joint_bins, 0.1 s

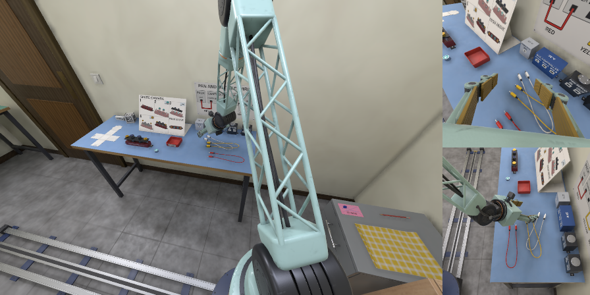R joints 21 44 120 -28 -28 12, 877 -251 138, 69 -3 -72, -5 -100 -1, 109. Torso joints 151. Base. Camera 51 165 789, 64 -41 -65, -54 -84 0

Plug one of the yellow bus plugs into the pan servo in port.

132 129 124 101 127 143 103 128 128 128 128
